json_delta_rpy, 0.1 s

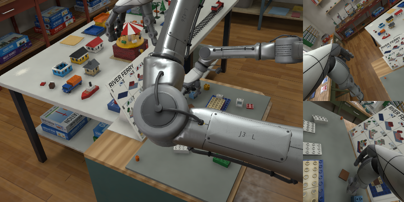R 677 -473 64, 0 1 -100, 66 75 1, 24, tips 15 23 122, 17 78 123, 7 47 80, -11 43 71. L 675 -5 599, 0 0 -100, -100 0 0, 104, tips 9 10 133, 25 -112 135, 6 -113 135, -11 -113 131. Base. Camera 293 661 957, 37 -71 -60, -90 -42 -6

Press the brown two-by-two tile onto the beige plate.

{"right": {"position": {"x": -1.7, "y": 1.4, "z": -5.7}}}
